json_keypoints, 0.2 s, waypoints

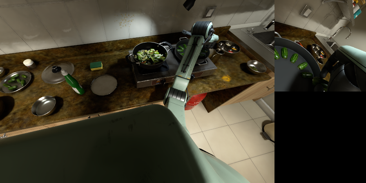R 616 559 1061, 25 3 -97, 89 39 24, 9, tips 22 36 129, 24 74 130, 8 54 76, -13 52 68. Base. Head 76 58. Camera 47 67 1526, 13 51 -85, 97 -24 0
{"arm": {"points": [586.8, 555.3, 1177.4, 603.5, 552.9, 1057.7, 629.2, 564.3, 1064.6], "thumb": [22.4, 35.7, 129.3], "index": [23.8, 73.7, 130.2], "middle": [8.4, 53.6, 75.9], "ring": [-13.4, 52.0, 67.6]}, "base": [0.0, 0.0, 0.000], "head": [1.328, 1.012]}

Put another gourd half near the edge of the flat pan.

{"arm": {"points": [619.5, 575.1, 1164.1, 635.9, 570.3, 1044.9, 653.3, 579.4, 1048.6], "thumb": [23.5, 46.7, 124.2], "index": [25.7, 62.9, 124.7], "middle": [8.4, 52.9, 76.5], "ring": [-13.4, 51.4, 67.5]}, "base": [0.3, 0.0, 0.000]}
